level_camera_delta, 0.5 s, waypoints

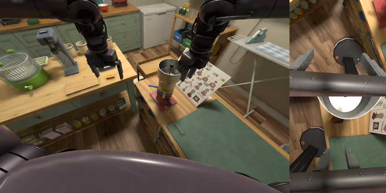R 191 306 332, 0 100 1, 89 0 46, 34. L -172 318 356, 0 100 0, 99 0 -12, 110. Base. Camera 692, 0 81 59, 100 0 0

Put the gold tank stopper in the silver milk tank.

R506501479499499500500 L500500500 B500500500
